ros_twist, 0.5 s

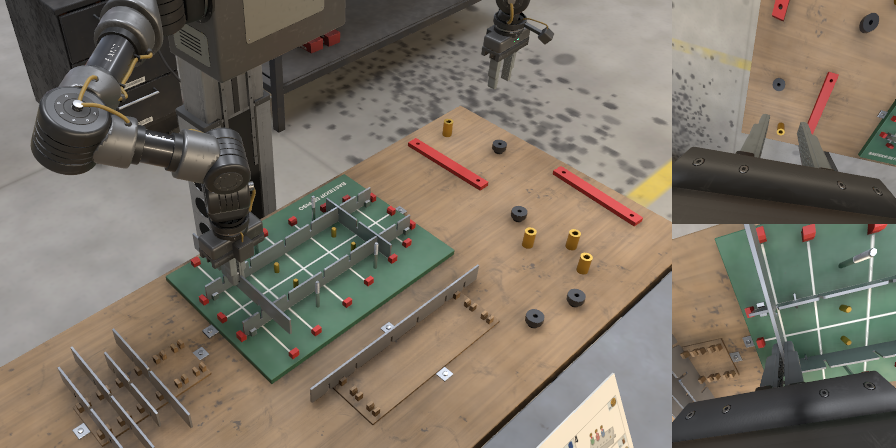R 392 -375 93, 0 0 -100, 4 100 0, 4. L 422 379 205, 0 0 -100, -1 -100 0, 40. Base. Camera 1211 -936 1124, -52 52 -68, 71 71 1

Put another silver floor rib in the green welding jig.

right_twist: {linear: {x: 0.000, y: -0.002, z: -0.065}, angular: {x: 0.00, y: 0.00, z: 0.00}}
right_gripper: {position: 0.000}
left_twist: {linear: {x: 0.000, y: 0.000, z: 0.000}, angular: {x: 0.00, y: 0.00, z: 0.00}}
left_gripper: {position: 0.040}
cmd_vel: {linear: {x: 0.000, y: 0.000}, angular: {z: 0.000}}
